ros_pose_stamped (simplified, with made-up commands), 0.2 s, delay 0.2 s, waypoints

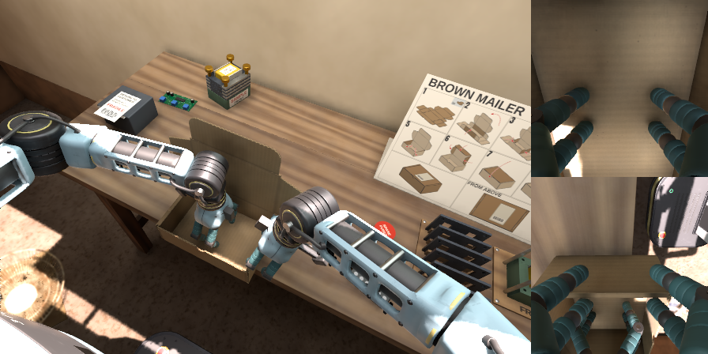R 400 -131 923, 1 27 -96, -100 1 -1, 55, tips 18 -36 131, 19 36 131, -19 35 130, -19 -36 131. L 424 8 857, 0 0 -100, 100 -3 0, 55, tips 19 36 131, 19 -35 131, -19 -35 131, -19 38 131. Base. Camera 172 -205 1512, 55 22 -81, 43 -90 5
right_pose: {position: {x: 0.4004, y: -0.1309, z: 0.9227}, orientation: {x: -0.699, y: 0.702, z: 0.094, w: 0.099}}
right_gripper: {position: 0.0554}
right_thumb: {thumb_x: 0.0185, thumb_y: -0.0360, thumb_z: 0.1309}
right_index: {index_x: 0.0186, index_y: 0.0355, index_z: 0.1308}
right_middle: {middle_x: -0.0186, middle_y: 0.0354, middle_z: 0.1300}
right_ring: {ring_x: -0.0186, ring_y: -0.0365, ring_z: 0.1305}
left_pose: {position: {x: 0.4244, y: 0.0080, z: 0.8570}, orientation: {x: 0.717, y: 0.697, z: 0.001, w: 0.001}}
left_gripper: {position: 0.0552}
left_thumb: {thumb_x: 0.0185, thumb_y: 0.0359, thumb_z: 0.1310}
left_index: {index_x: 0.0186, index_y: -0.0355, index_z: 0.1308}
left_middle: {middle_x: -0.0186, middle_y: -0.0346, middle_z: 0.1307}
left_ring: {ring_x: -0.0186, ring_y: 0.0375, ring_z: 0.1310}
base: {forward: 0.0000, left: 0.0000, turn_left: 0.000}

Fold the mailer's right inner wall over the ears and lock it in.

right_pose: {position: {x: 0.4027, y: -0.1318, z: 0.9292}, orientation: {x: -0.698, y: 0.702, z: 0.098, w: 0.098}}
right_gripper: {position: 0.0551}
right_thumb: {thumb_x: 0.0185, thumb_y: -0.0362, thumb_z: 0.1309}
right_middle: {middle_x: -0.0186, middle_y: 0.0366, middle_z: 0.1317}
right_ring: {ring_x: -0.0186, ring_y: -0.0364, ring_z: 0.1320}
left_pose: {position: {x: 0.4262, y: 0.0107, z: 0.8449}, orientation: {x: 0.716, y: 0.698, z: 0.000, w: 0.000}}
left_gripper: {position: 0.0414}
left_thumb: {thumb_x: 0.0186, thumb_y: 0.0327, thumb_z: 0.1311}
left_index: {index_x: 0.0186, index_y: -0.0309, index_z: 0.1318}
left_middle: {middle_x: -0.0186, middle_y: -0.0394, middle_z: 0.1318}
left_ring: {ring_x: -0.0186, ring_y: 0.0355, ring_z: 0.1310}
base: {forward: -0.0001, left: 0.0001, turn_left: 0.000}
